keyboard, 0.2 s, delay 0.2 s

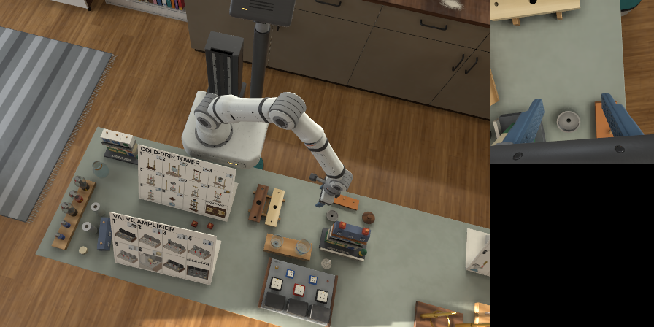R 362 1561 533, -14 99 4, 30 0 95, 70. Base. Camera 2474, 2 92 40, 100 -3 0

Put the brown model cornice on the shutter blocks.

> d45 f18 w11
